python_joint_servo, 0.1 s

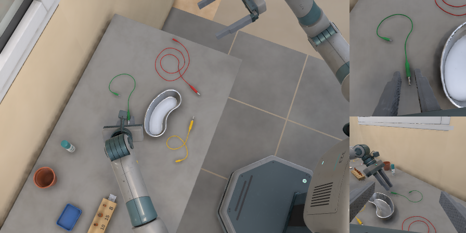R joints 23 49 16 114 -85 73 -13, 609 -366 1142, 65 70 -29, 69 -70 -16, 128. L joints 67 19 -64 73 -106 66 -19, 775 -10 896, 25 -52 -82, -90 -43 0, 27. Torso joints 699. Camera 481 262 2119, 11 -27 -96, -93 -38 0
right.servo_j([0.400, 0.849, 0.284, 1.987, -1.488, 1.282, -0.229])
right.gripper.move(0.128)
left.servo_j([1.171, 0.328, -1.116, 1.276, -1.842, 1.157, -0.326])
left.gripper.move(0.027)
torso.move(0.699)

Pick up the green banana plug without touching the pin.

left.servo_j([1.154, 0.288, -1.126, 1.212, -1.856, 1.122, -0.353])
